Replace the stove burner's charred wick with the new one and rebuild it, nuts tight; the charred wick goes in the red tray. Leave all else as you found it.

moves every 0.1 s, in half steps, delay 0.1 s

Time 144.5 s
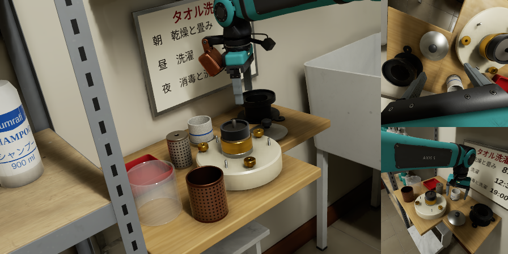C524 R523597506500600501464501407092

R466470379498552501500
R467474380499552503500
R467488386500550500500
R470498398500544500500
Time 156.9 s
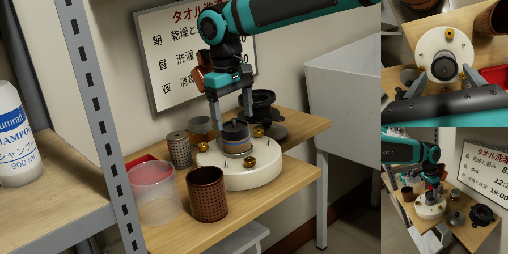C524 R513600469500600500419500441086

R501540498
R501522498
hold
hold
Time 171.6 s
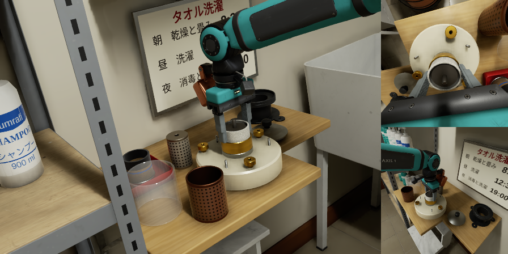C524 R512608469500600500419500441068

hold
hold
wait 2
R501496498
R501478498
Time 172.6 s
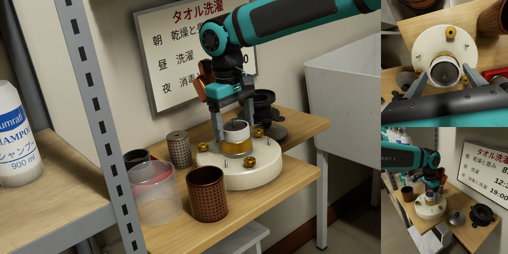C524 R513604469500600500419500441086

R516438546500480500500
R525462577500466500500
R532484601500456500492
R537504614500448500500
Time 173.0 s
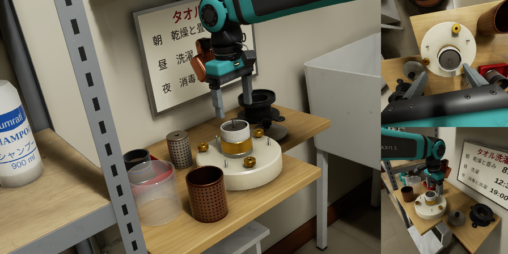C524 R515593476500600500426500433086

R538518621500446500500
R539526621500446500500
R538528622502446499500
R537530622502446499500
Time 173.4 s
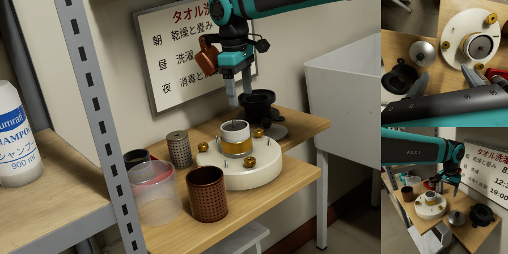C524 R521595496500600499450499413078

R539530621502446499500
R539528622500446500500
R539528622500444500500
R538530621500444500500
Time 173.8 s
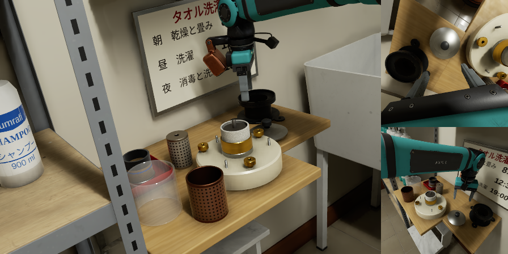C524 R526600515500600500477500403078

R537530619502446500500
R534526609502452500500
R531524594502458500500
R522524565502470500500
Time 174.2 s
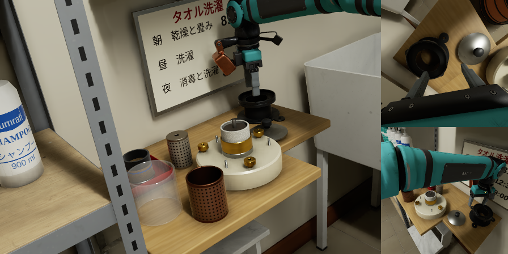C524 R533606539500600499513499401078

R513524539502480500500
R506516516
hold
hold
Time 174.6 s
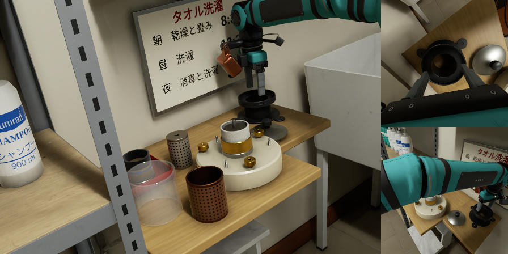C524 R536610548499600500528500404078

R499498498
hold
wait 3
R497496495
hold
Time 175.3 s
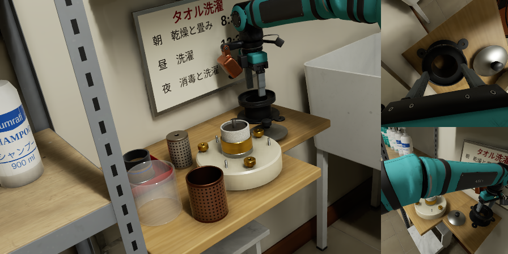C524 R536611548500600500528500404078

hold
hold
hold
R501506498
R502516501
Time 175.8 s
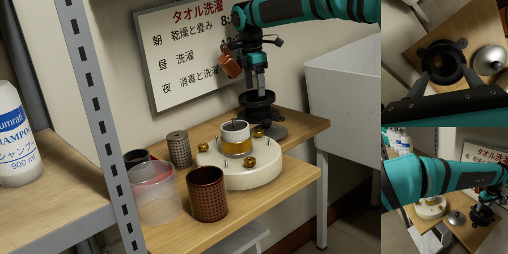C524 R536610548500600500528500404078

R502522501
R501520498
hold
R501504498501500498525
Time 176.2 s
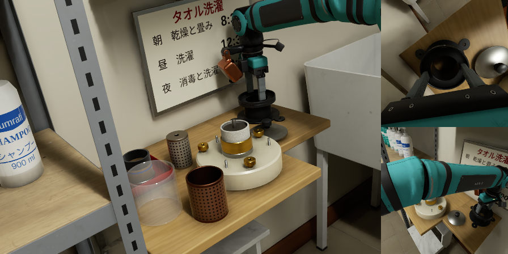C524 R536614548500600500528500404078

R501500498
R501500498
R499502498
R499504498
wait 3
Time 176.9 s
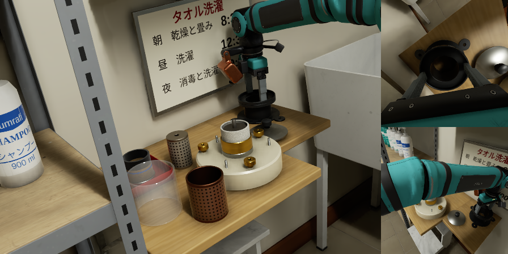C524 R536615548500600500528500404091

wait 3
R501488496
R505470491500502500500
R518448474500508500500
R535432452500514500500
R551428429500522500500
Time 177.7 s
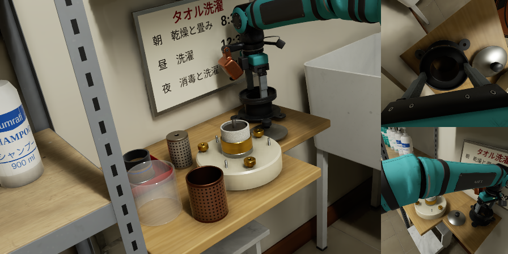C524 R538610546500600500525500403091

R560432414500526500500
R563440403500530500500
R562446395500534500500
R554450388500538500500
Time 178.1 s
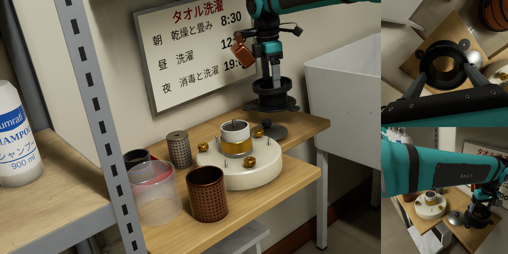C524 R548600531500600500510500400091

R544452385500540500500
R529452380500544500500
R516450379500546500500
R496448378500548500500
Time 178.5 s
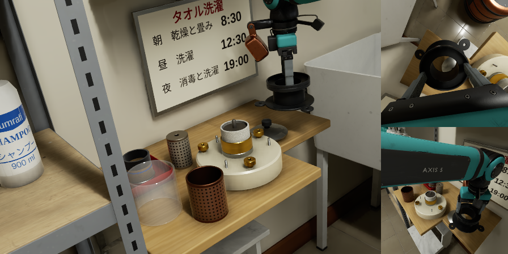C524 R555592512500600500485500401091

R477448380500550500500
R455450388500550500500
R438452397500548500500
R420452409500546500500
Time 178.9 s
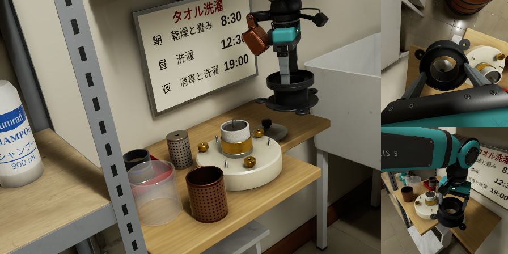C524 R552585494500600500459500409091

R408454418498544501500
R398460427498542501500
R391466436500538500500
R386478444500534500500
